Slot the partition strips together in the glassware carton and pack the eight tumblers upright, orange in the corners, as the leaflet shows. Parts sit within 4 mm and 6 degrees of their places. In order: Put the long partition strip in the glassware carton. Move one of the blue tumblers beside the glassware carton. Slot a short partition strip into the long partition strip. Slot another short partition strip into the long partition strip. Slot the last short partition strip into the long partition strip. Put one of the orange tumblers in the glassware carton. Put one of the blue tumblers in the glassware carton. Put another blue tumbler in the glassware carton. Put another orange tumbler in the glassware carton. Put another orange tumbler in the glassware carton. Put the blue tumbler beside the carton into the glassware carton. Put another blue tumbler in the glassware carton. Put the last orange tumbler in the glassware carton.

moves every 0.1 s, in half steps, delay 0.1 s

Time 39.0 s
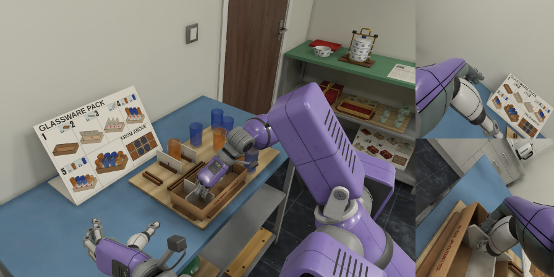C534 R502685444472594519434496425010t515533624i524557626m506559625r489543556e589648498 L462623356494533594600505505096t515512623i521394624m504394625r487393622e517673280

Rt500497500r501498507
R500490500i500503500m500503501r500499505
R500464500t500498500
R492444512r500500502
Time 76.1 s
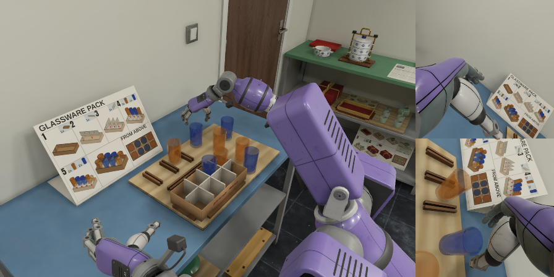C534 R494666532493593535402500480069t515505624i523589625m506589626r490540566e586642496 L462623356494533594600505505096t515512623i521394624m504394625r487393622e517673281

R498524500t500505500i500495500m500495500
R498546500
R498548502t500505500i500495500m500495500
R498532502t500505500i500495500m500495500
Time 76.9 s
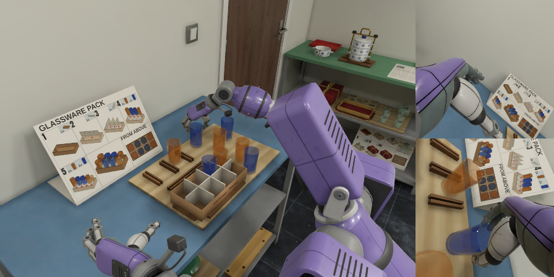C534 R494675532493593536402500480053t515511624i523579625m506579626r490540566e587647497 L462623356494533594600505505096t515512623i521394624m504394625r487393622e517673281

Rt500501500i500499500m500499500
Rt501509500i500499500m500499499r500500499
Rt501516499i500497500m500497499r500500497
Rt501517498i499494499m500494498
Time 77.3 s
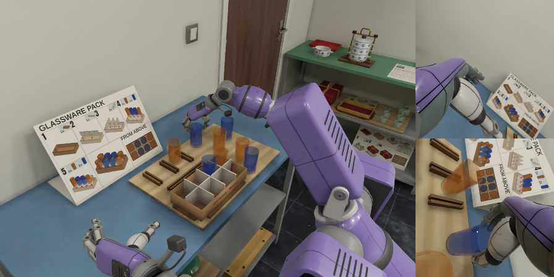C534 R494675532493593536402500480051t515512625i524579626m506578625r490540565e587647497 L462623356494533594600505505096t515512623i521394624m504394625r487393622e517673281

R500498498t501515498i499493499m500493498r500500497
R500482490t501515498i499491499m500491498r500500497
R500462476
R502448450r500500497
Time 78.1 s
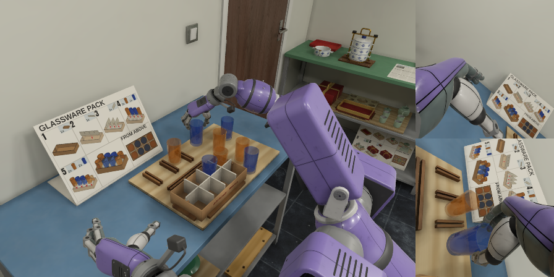C534 R494660512493593536402500480050t515513624i524578626m506577625r490541558e590640497 L462623356494533594600505505096t515512623i521394624m504394625r487393622e517673281

R504446408r500501498
R502448412
R502446412e488462486
R504446410
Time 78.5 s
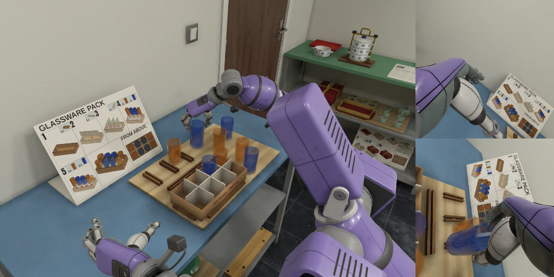C534 R495649493492593536402500480050t515513624i524578626m506577625r490542556e588633495 L462623356494533594600505505096t515512623i521394624m504394625r487393622e517673281

R504444408
R504448410
R504452412
R504478414
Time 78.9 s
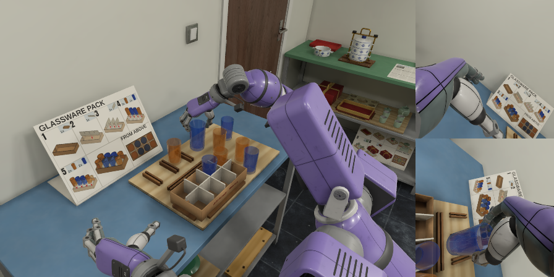C534 R496638475493593535402500480050t515513624i524578626m506577625r490542556e584627492 L462623356494533594600505505096t515512623i521394624m504394625r487393622e517673281

R502514422e482486486
R502554444
R502582470
R500584488
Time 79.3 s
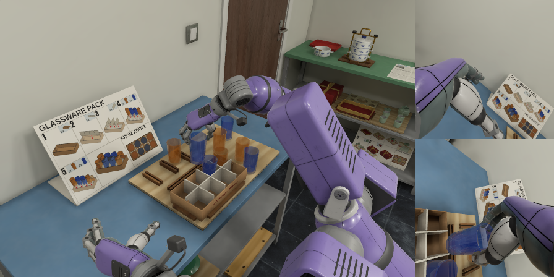C534 R496647460493593536402500480050t515513624i524578626m506577625r490542556e580627490 L462623355494533594600505505096t515512623i521394624m504394625r487393622e517673281

R500562496
R502534498
hold
hold
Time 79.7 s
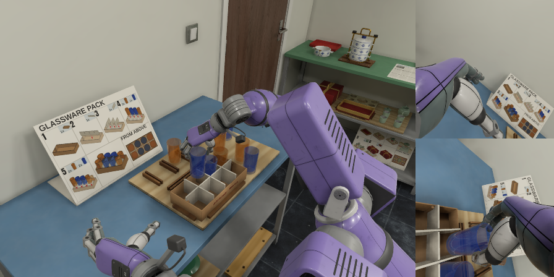C534 R496656460493593535402500480050t515513624i524578626m506577625r490542556e581631492 L462623356494533594600505505096t515512623i521394624m504394625r487393622e517673281

hold
R498528500e506504504
R500558502e506520508
R500572502
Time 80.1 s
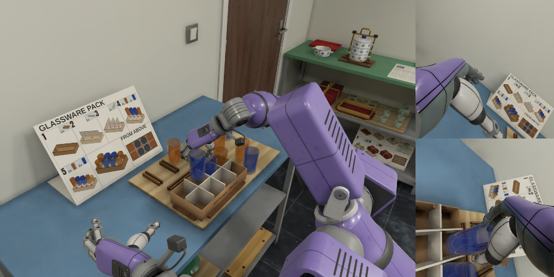C534 R496660460493593535402500480050t515513624i524578626m506577625r490542556e581632492 L462623355494533594600505505096t515512623i521394624m504394625r487393622e517673281

R502572500
R502554500
R500532500
R500516500
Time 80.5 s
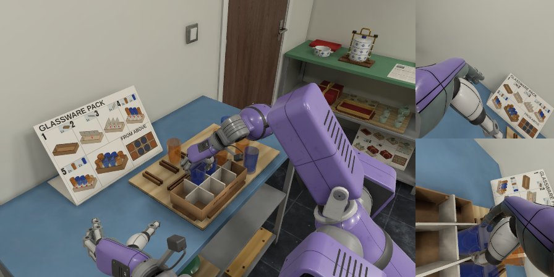C534 R496674460493593535402500480050t515513624i524578626m506577625r490542556e582640494 L462623356494533594600505505096t515512623i521394624m504394625r487393622e517673281

hold
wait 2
R500500500t500508499i500496499m500496499
R500498500t500499500i500499500m500499500
Ri500501500m500501500
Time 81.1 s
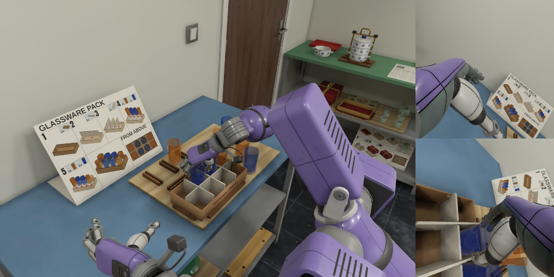C534 R496674460493593535402500480050t515512624i524578625m506578625r490542556e582640494 L462623356494533594600505505096t515512623i521394624m504394625r487393622e516673281

Rt500499500i500502500m500502500
Rt500499500i500503500m500503500
Rt500498500i500503500m500503500
Rt500492500i500509500m500509500r500499504
Rt500493500r500498506
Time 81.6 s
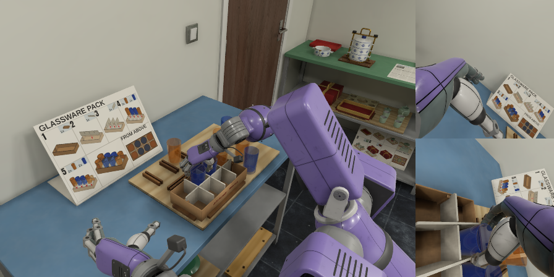C534 R496674460493593535402500480060t515508624i524583626m506583626r490542557e582640494 L462623356494533594600505505096t515512623i521394624m504394625r487393622e517673281

Rt500496500r500498507
R500496500r500499506
R500476500t500501500
R498452504
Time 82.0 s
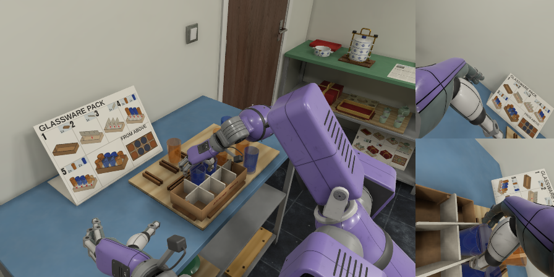C534 R496673460493593535402500480070t515504624i524589625m506588625r490540564e582640494 L462623356494533594600505505096t515512623i521394624m504394625r487393622e516673281

R486440526r500500501e498470492
R470440550
R458462572
R450486586
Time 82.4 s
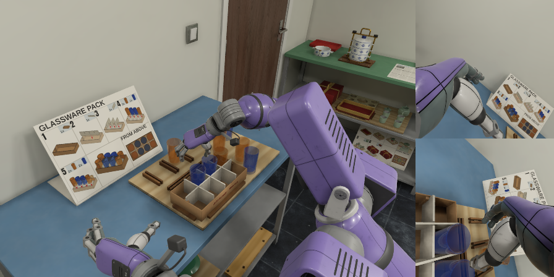C534 R492661467493593535402500480069t515505624i524589625m506588625r490540566e582635493 L462623355494533594600505505096t515512623i521394624m504394625r487393622e517673281

R448502592
R448508594
R446512592e472508488 Le500500498
R448518588e468506484
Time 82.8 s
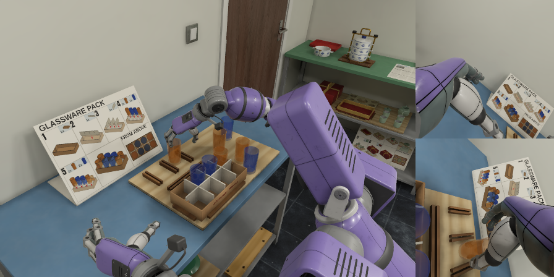C534 R481661487493594535402500480069t515505624i524589625m506588625r490540566e578637492 L462623356494533594600505505096t515512623i521394624m504394625r487393622e517673281

R460520570
R472522550
R486516526
R494506508
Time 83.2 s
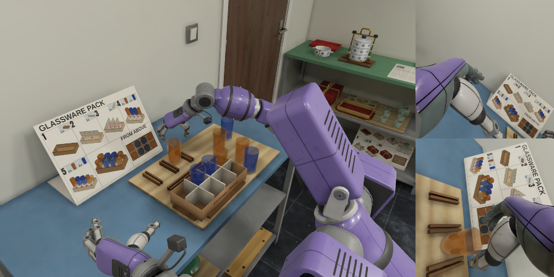C534 R473666501493593535402500480069t515505624i524589625m506589625r490540566e571639488 L462623356494533594600505505096t515512623i521394624m504394625r487393622e517673280

hold
hold
R498524500t500503500i500498500m500497500
R498546500t500505500i500495500m500495500
R498548500m500495500
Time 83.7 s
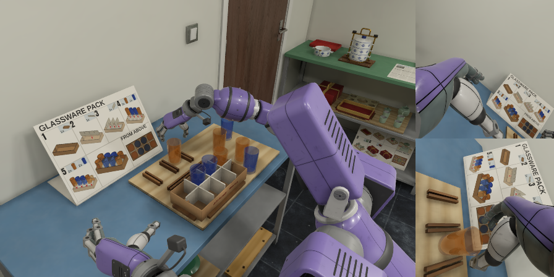C534 R473668501493593535402500480068t515505624i524589625m506588625r490540566e571640489 L462623355494533594600505505096t515512623i521394624m504394625r487393622e517673281

R500534500t500505500i500495500m500495500
R500518500t500504500i500495500m500495500
Rt500504500i500495500m500495500
Rt500504500i500495500m500495500
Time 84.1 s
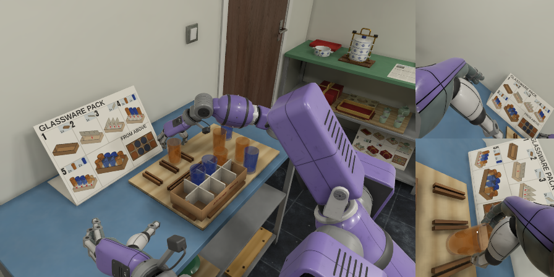C534 R473675501493593535402500480056t515511624i524582625m506582626r490540566e572644490 L462623356494533594600505505096t515512623i521394624m504394625r487393622e517673281

Rt500499500i500495500m500495500
Rt500502500i500499500m500499500
Rt500508500i500497500m500497499r500500499
Rt501515498i499496499m500496498r500500497
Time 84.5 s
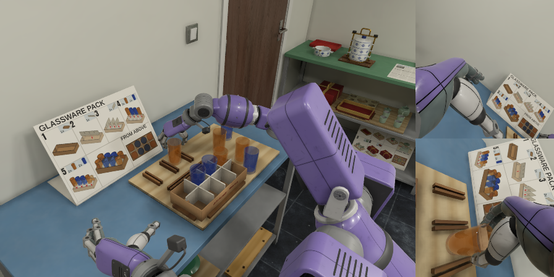C534 R472675501493593535402500480052t515511625i524579626m506579626r490540566e572644490 L462623356494533594600505505096t515512623i521394624m504394625r487393622e517673281

Rt501516498i499494499m500493498
R500496498t501516498i499492499m500492498r500500497
R500478498m500491498r500500497
R500452496
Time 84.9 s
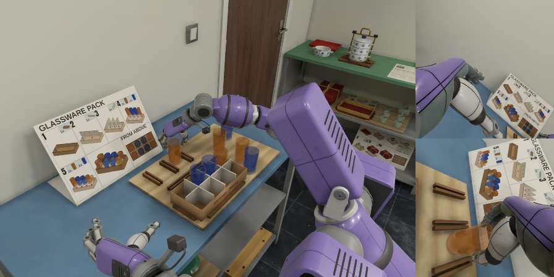C534 R473674501493593535402500480050t515513624i524579625m506578625r490540562e571644489 L462623356494533594600505505096t515512623i521394624m504394625r487393622e517673281

R502426486r500500497
R506410474e492448484
R510408458r500501497
R514414442
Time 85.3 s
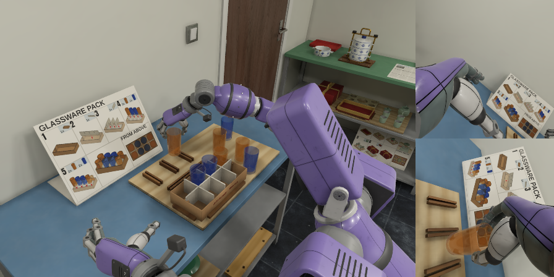C534 R474656496493593535402500480050t515513624i524578625m506578625r490540559e570634487 L462623356494533594600505505096t515512623i521394624m504394625r487393622e517673280

R518428428
R522440418r500501499
R522452412
R522458408
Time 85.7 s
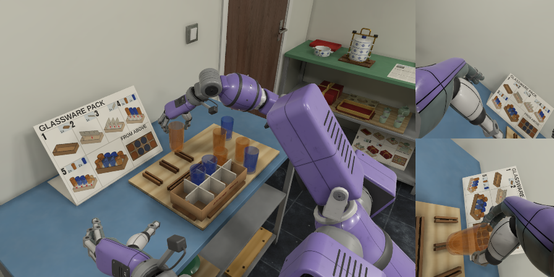C534 R478643479492593536402500480050t515513624i524578625m506578625r490542557e571627484 L462623356494533594600505505096t515512623i521394624m504394625r487393622e517673280

R522460404t500515498m500492499r500501499e494464480
R524466404e492464478
R524490404e492476482
R522520410e490492488
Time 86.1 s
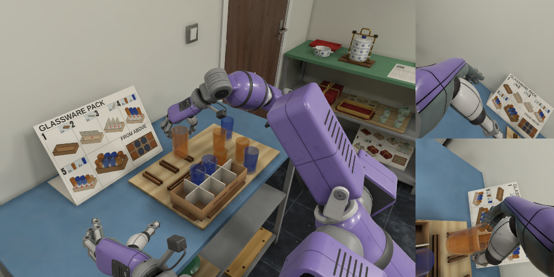C534 R483637458492593536402500480050t515513624i524578625m506578626r490543556e569621480 L462623355494533594600505505096t515512623i521394624m504394625r487393622e517673281

R516554432e492510500
R510578456e494526510
R506578480e496528512
R504560492
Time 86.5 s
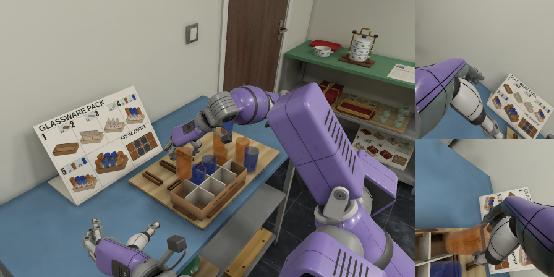C534 R486651447493593536402500480050t515513624i524578625m506578626r490543556e568625482 L462623356494533594600505505096t515512623i521394624m504394625r487393622e517673281

R502534496
hold
R500500500
hold
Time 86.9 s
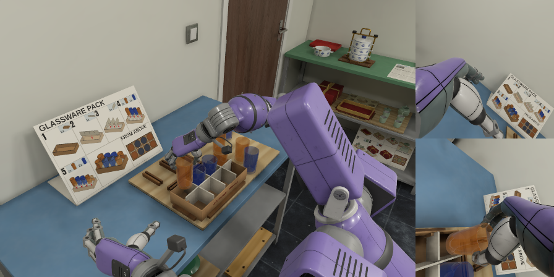C534 R486656446493593535402500480050t515513624i524578625m506578626r490543556e568627483 L462623356494533594600505505096t515512623i521394624m504394625r487393622e517673281

R500504500
R500528500
R500556500
R500572502
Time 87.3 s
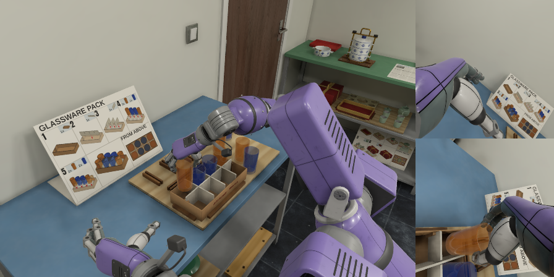C534 R486660446493593535402500480050t515513624i524578625m506578626r490543556e568628483 L462623355494533594600505505096t515512623i521394624m504394625r487393622e517673281

R500572500
R500556498
R500534500e500508502
R500514500e500500500
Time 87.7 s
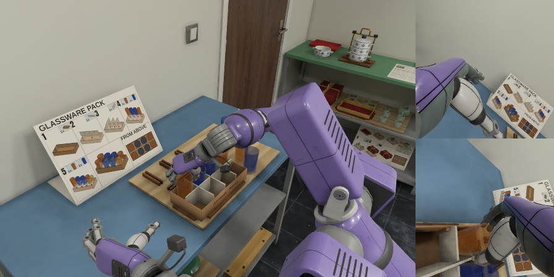C534 R486674446493593535402500480050t515513624i524578625m506578626r490543556e568636485 L462623356494533594600505505096t515512623i521394624m504394625r487393622e517673281

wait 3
Rt501511499i500494500m500494499
Rt500504500i500498500m500498500
R500498502t500499500i500501500m500501500
Rt500499500i500501500m500501500
